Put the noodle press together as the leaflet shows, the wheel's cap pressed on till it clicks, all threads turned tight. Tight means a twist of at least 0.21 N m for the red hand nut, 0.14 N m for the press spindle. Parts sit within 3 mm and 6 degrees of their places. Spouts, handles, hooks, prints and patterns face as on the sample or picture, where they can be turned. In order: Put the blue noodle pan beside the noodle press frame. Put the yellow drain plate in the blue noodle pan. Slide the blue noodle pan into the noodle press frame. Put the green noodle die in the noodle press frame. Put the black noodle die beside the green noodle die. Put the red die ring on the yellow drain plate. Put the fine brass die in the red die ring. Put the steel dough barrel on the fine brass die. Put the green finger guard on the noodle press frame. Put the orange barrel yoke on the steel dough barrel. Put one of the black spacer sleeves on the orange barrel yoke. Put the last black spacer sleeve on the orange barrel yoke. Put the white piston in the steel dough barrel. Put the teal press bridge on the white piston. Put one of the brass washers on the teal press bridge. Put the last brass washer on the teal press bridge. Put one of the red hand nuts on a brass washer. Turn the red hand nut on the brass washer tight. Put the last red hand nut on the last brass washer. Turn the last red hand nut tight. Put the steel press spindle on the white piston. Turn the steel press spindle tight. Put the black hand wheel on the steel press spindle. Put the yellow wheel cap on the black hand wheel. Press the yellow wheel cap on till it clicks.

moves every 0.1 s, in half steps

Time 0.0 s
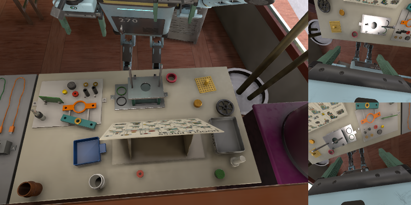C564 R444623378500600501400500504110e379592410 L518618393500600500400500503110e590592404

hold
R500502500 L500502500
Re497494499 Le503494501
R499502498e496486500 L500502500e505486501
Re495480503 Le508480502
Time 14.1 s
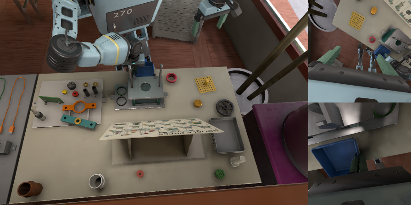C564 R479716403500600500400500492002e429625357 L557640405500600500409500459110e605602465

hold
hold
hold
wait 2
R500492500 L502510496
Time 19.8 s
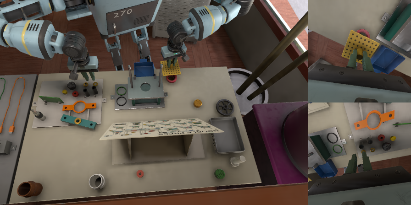C564 R432685372499600501400499492017e357617381 L525698405501600500406501467017e594628437

L396494507e426498427
L396496500500504500500e418504430
L402502494e418510439
L413506490498504501500e424510452
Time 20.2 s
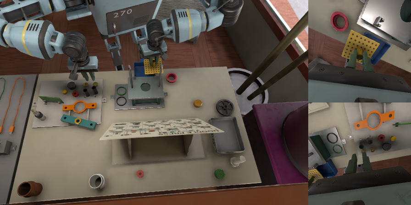C564 R432685372499600501400499492017e357617381 L502698405501600500405501469017e576629421

L439510491
L466512494501502502500
L485512497
L495510499
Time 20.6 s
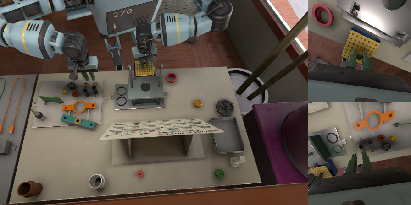C564 R432685372499600501400499492017e357617381 L492700404500600500404500471017e568631416

L497506499
hold
L500500500
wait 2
L500502500
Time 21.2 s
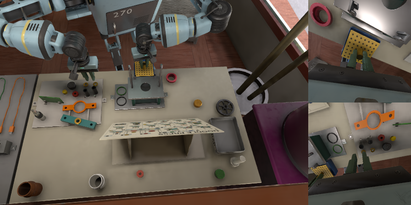C564 R432685372499600501400499492017e357617381 L492701403500600500404500471017e568632416

L500506500
L500510500498498501500
L501512502
L501512502
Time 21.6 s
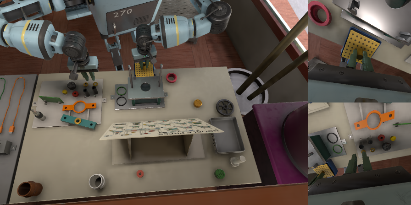C564 R432685372499600501400499492017e357617381 L492703404500600499405500470017e568633417

L500510500
L500510500
hold
hold
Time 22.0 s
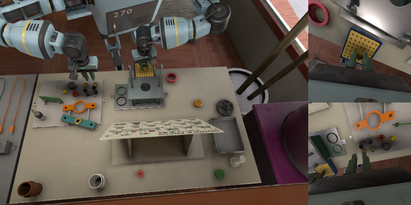C564 R432685372499600501400499492017e357617381 L492705404500600499405500470017e568635417

hold
L499512498
L499526498
L500528500
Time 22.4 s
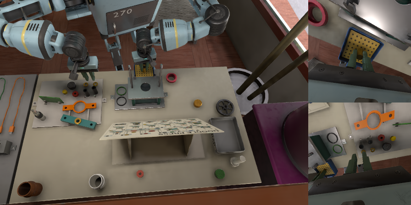C564 R432685372499600501400499492017e357617381 L492709403500600499405500470017e567636417

L501524502
L500516500
L500508500
hold
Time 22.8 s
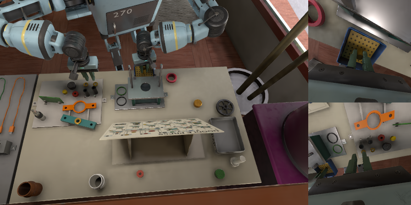C564 R432685372499600501400499492017e357617381 L492712403500600499405500470017e567639417

hold
L500500500
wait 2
L498502501502500499500
hold
L499504503500502500500
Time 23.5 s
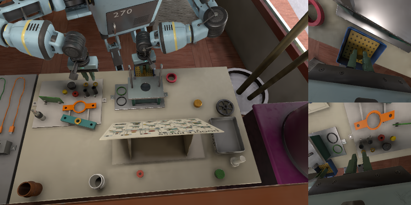C564 R432685372499600501400499492017e357617381 L492712404500600500405500470017e567639417

L501504502
L500502500
hold
hold
hold
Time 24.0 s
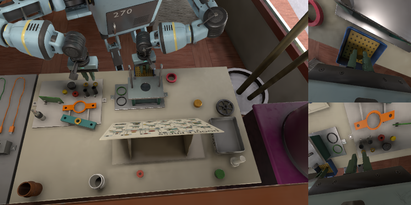C564 R432685372499600501400499492017e357617381 L492713404500600500404500471017e567639417

L500500500500500500514
hold
hold
hold
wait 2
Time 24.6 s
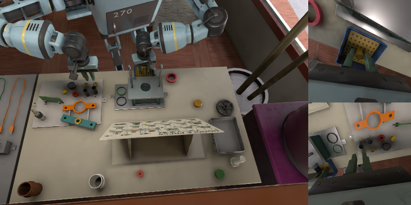C564 R432685372499600501400499492017e357617381 L492713404500600500404500471031e567639417

L500492500e498488497
L500480500
L500462500
L501448502499500498500
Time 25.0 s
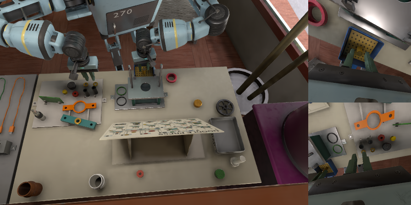C564 R432685372499600501400500492017e357617381 L492707404500600500404500471031e567636416

L499456522490506499500
L498474540483514498517
L495488551479518496500
L494494554476518495527
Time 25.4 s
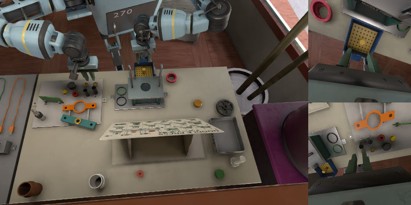C564 R432685372499600501400499492017e357617381 L491701413502599486402499481054e567631416

L496500549479516496500e478488490
L496504541485514497500
L498508529489510497500
L500510516494506497500
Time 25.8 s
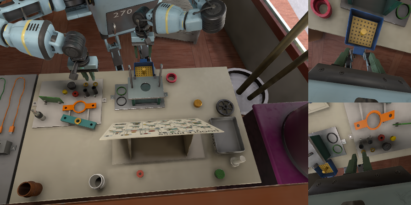C564 R432685372499600501400499492017e357617381 L491703420503597475400500490060e562630414

L500510507
L500510504
L501506502500500500500
L500502500
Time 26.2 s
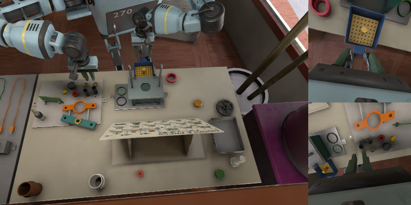C564 R432685372499600501400499492017e357617381 L491704421503597474400501491060e561631413

hold
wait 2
L500508500
L502518499
L502528499
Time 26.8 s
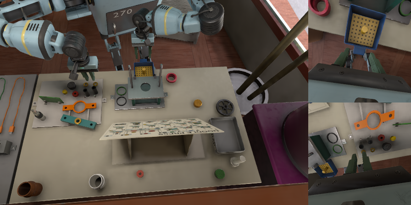C564 R432685372499600501400499492017e357617381 L491706421503597474400501491060e561633413

L501532497
L499534498
L500532500e496518500
L500526500e493510500
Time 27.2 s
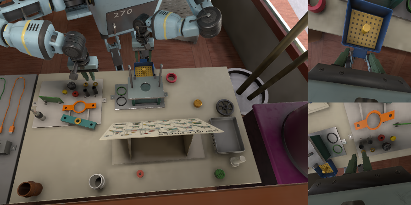C564 R432685372499600501400499492017e357617381 L491713421503597474400501491060e560638414

L500520500
hold
hold
L500500500500500500460
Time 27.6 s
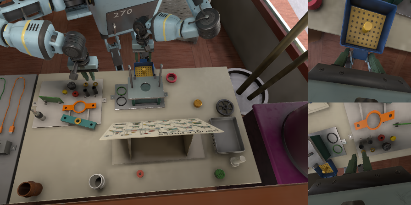C564 R432685372499600501400499492017e357617381 L491716421503597474400501491060e560639413

L500500500500500500460
L500500500500500500460
L500500500500500500460
hold
hold
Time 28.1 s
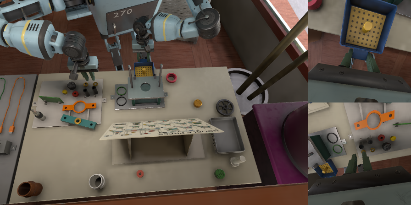C564 R432685372499600501400499492017e357617381 L491716421503597474400501491039e560639413

L500496500
L500490500
L501484497
L503480494
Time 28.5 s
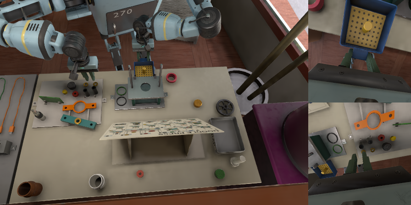C564 R432685372499600501400499492017e357617381 L491714420503597475400501491039e560638414

L502484483
L501492474
L502498464
L504500456
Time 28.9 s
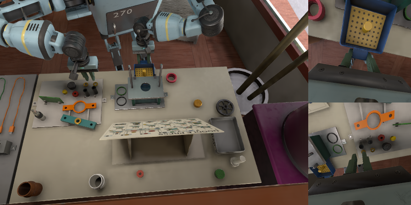C564 R432685372499600501400499492017e357617381 L492712414503597475400501491039e562635414

L505500449e508486502
L502500443497502499500e507486500
L503502441e505490501
L505502441e505492501
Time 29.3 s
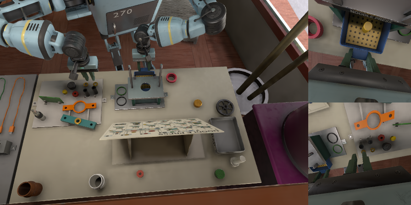C564 R432685372499600501400500492017e357617381 L493713402503597474400501492039e564633415

L505500444e503494501
L503500450e500496500
L502500460e500496500
L503500468e497500499
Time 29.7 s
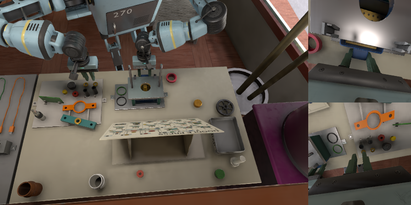C564 R432685372499600501400499492017e357617381 L493713391503597474400501492039e564632415

L501500481e499500498
L500500488e499498498
hold
L501498497
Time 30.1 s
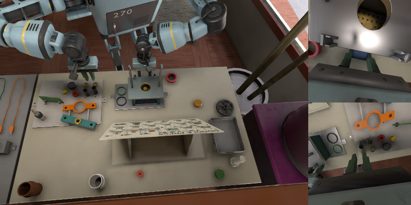C564 R432685372499600501400500492017e357617381 L494713389503596474400501492039e564632414

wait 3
L499500498
L500500493
L501502490
L501500490
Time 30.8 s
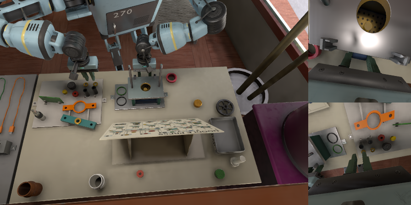C564 R432685372499600501400499492017e357617381 L494713388503596474400501492039e564632414

L501500490
L500498488
L500500488
L500500500
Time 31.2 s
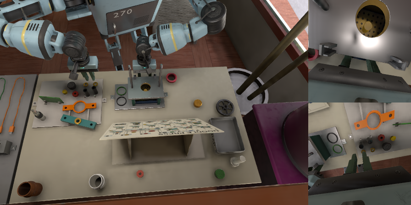C564 R432685372499600501400499492017e357617381 L494713386503597475400501491039e563632414

L501500502
hold
hold
hold
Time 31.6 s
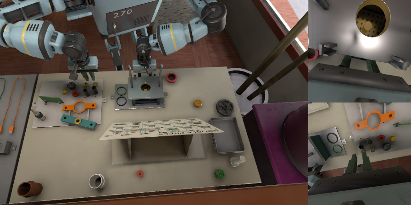C564 R432685372499600501400499492017e357617381 L494713387503596474400501492039e564633414

L500498500
hold
L500502500
L500504500500500500515
hold
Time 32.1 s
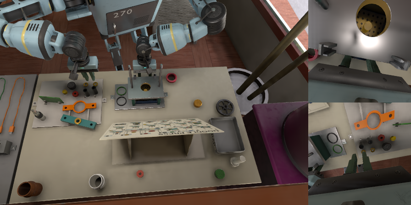C564 R432685372499600501400499492017e357617381 L494714387503597474400501492040e564633414

hold
hold
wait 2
L500494500
L500488500
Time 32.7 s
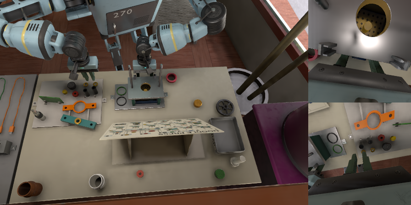C564 R432685372499600501400499492017e357617381 L494713387503596474400501492054e564633414

L500476500
L504466502
L521458513503500501500
L545456525507500500500
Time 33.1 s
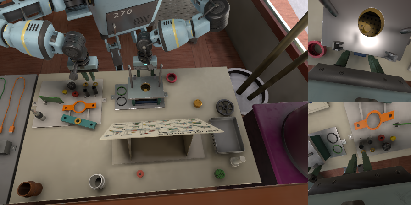C564 R432685372499600501400500492017e357617381 L496706388503597475400501492054e567628416

L566462534510500501500e562464536
L580468535510500501500e574466547
L587472531510500501500e580472558
L588474525510500501500
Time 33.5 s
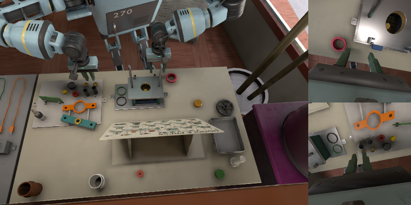C564 R432685372499600501400500492017e357617381 L512699395502598482400500492054e582621426

L590474520510500501500
L592474516512500500500
L592472511511500498500
L591474510509500499500e547480570
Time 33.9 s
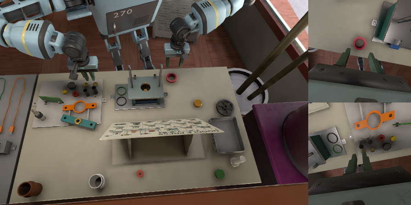C564 R432685372500600501400500492017e357617381 L532693399501599489400500492054e597618442

L592474511510498501500
L591474514512498500500
L583476516509500499500
L574478515507500500500
